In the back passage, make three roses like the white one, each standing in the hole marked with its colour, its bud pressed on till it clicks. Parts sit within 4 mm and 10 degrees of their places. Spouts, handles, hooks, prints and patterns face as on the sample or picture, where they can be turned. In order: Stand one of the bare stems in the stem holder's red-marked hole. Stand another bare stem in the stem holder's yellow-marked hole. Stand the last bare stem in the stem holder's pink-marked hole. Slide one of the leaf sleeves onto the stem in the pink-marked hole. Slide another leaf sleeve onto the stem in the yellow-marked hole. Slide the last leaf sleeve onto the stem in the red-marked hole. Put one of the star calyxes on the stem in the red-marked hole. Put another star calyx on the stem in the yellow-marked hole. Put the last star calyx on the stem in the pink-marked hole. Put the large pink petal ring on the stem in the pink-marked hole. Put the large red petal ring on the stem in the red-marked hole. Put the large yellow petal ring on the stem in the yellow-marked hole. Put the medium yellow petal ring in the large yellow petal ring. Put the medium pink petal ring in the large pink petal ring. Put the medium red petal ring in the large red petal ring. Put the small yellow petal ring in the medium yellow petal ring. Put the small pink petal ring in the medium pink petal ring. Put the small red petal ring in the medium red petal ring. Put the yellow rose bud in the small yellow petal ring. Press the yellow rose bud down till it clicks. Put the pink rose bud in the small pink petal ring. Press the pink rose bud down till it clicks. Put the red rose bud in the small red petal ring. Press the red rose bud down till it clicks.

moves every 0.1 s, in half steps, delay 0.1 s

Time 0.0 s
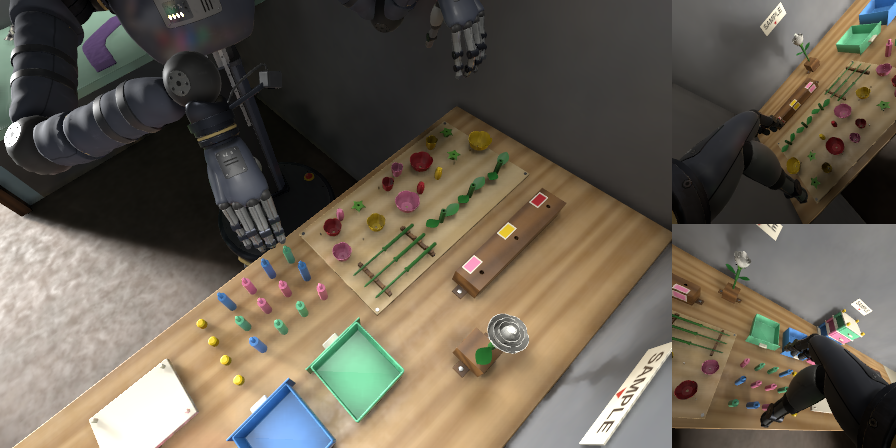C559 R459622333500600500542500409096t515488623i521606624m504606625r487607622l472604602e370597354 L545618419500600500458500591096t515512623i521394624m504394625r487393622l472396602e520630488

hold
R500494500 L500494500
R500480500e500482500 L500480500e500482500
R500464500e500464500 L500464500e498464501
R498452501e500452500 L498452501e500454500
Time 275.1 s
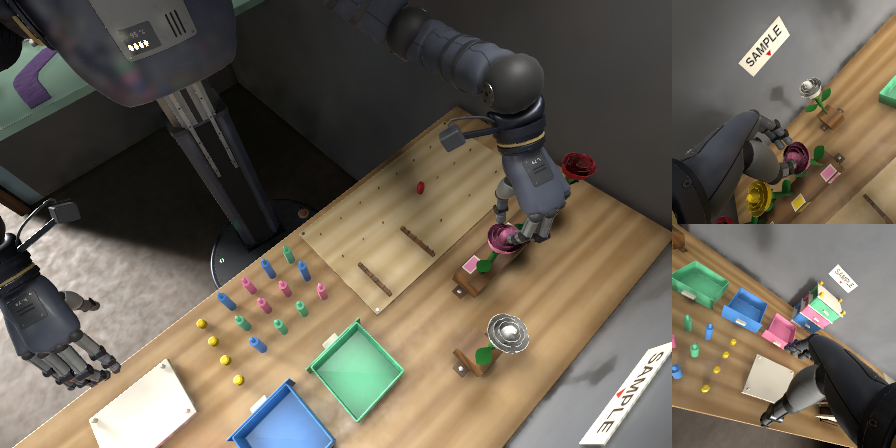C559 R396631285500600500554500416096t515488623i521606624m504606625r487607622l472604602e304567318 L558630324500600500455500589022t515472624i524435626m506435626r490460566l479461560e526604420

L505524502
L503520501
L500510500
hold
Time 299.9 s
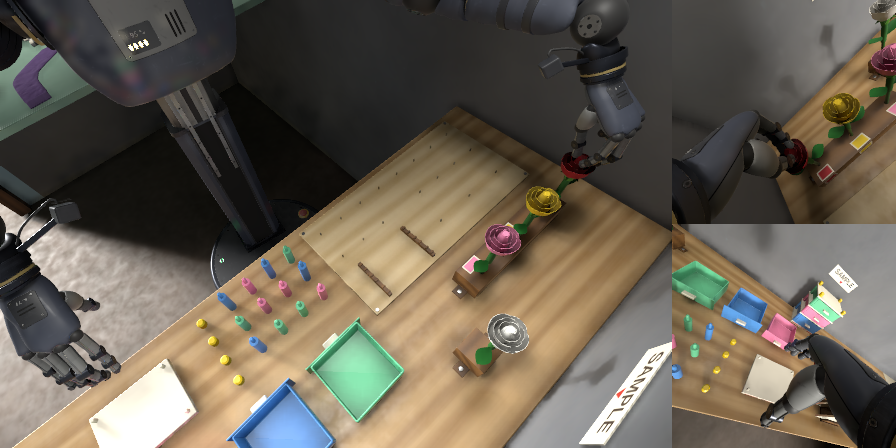C559 R396632285500600500554500416096t515488623i521606624m504606625r487607622l472604602e304567318 L601634362500600500452500588007t515464625i524442626m507442626r490459561l479459555e534593439

hold
hold
Lt500497499i500501499m500502499
Lt500499500i500499500m500500501
Lt500501500i500498500m500498500
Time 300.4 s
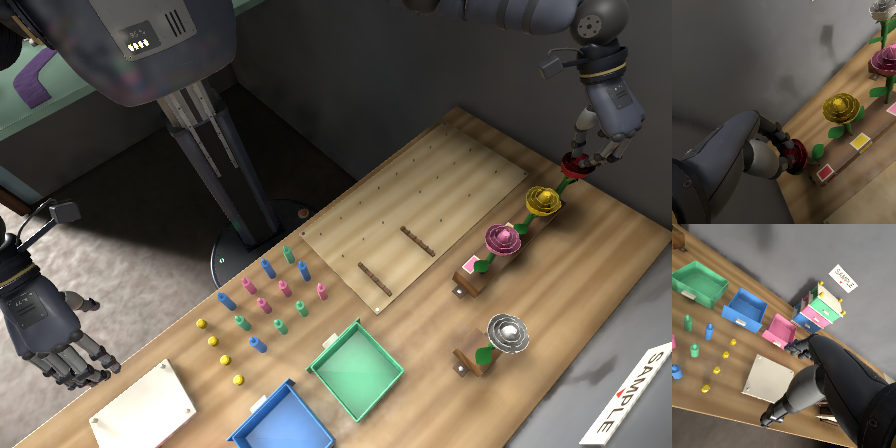C559 R396632285500600500554500416096t515488623i521606624m504606625r487607622l472604602e304567318 L601634362500600500452500588008t515465625i524443625m507442626r490459561l479459555e534593439

Lt500503500i500497500m500497500
Lt500504500i500496500m500496499
Lt500507500i500493500m500494500r500500501l500500501
Lt500505500i500495500r500500502l500501502
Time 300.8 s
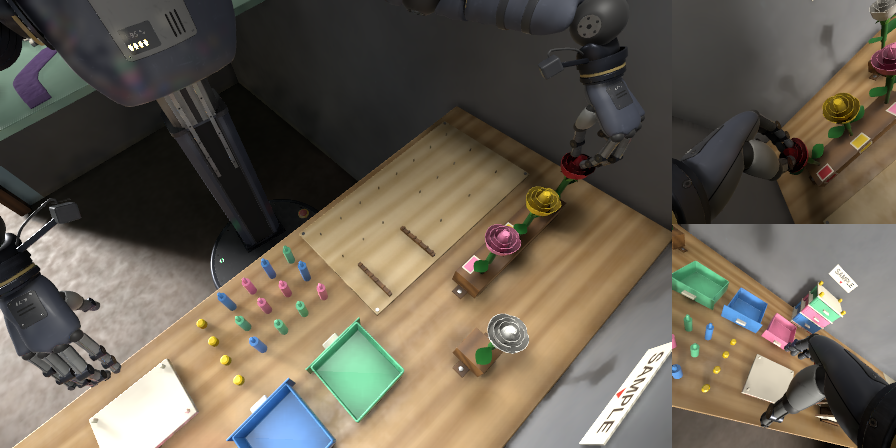C559 R396632285500600500554500416096t515488623i521606624m504606625r487607622l472604602e304567318 L601634362499600500452500588014t515468625i524439625m507438625r490459561l479459555e534593439

Ll500502503
Lr500500502l500501503
Lr500500502
L500494500l500500502
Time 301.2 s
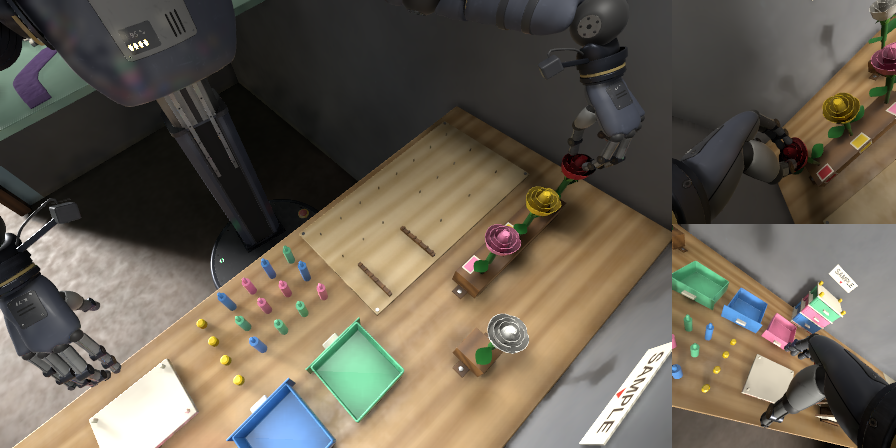C559 R396632285500600500554500416096t515488623i521606624m504606625r487607622l472604602e304567318 L601634362499600500452500588022t515472625i524435625m507434626r490459564l478461558e534593439

L500484500r500500502
L501476497r500501501
L506474493
L507480490r500501501
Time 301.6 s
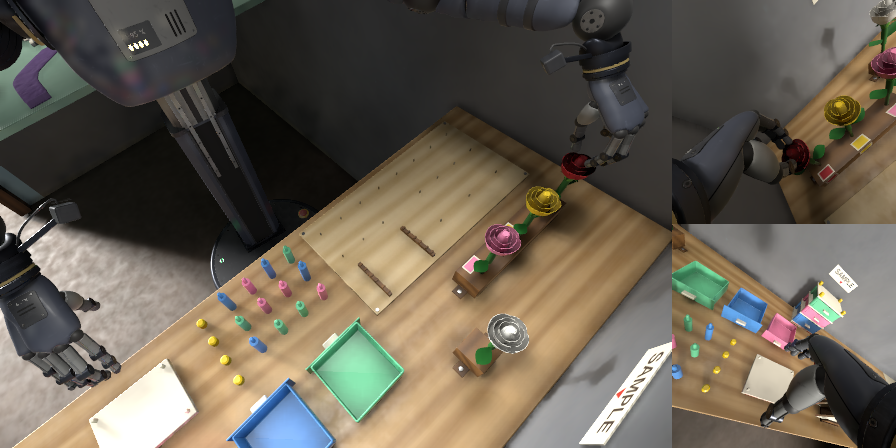C559 R396632285500600500554500416096t515488623i521606624m504606625r487607622l472604602e304567318 L601631362500600500452500588023t515472625i524435625m507434626r490459565l478461560e535592438

L506490489t500499500
L503496492
hold
hold
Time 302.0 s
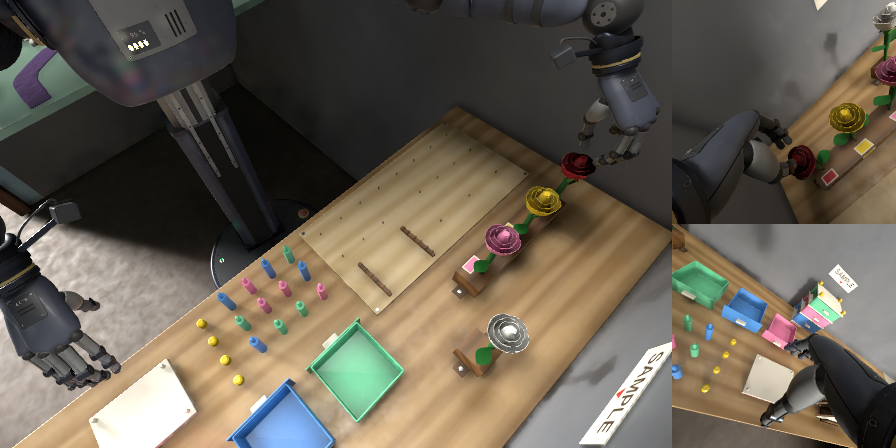C559 R396632285500600500554500416096t515488623i521606624m504606625r487607622l472604602e304567318 L602629360499600500452500588022t515472625i524435625m507434626r490460566l478461560e535591436

L500500500
hold
hold
L490496511t500508500i500492500m500492500
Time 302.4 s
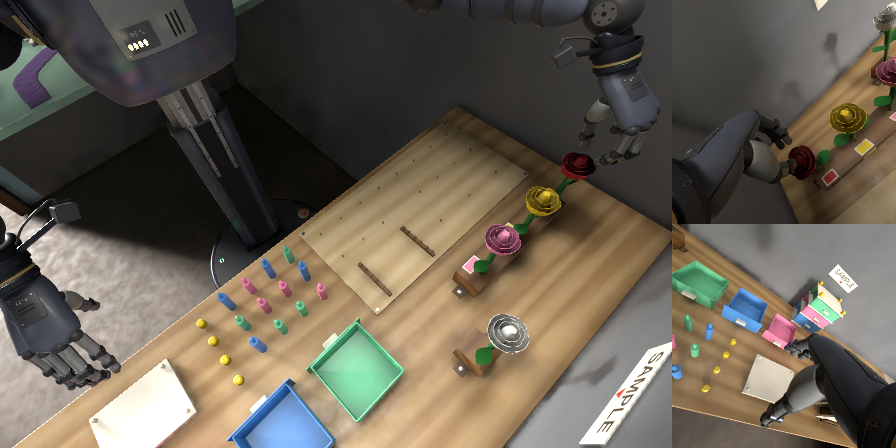C559 R396632285500600500554500416096t515488623i521606624m504606625r487607622l472604602e304567318 L602629360499600500452500588022t515471625i524435625m507434626r490460566l478461560e535591435

L477490526t500517500i500484500m500484500
L463484550t500518500i500483500m500483500
L448478565i500488500
L440472576e488460620
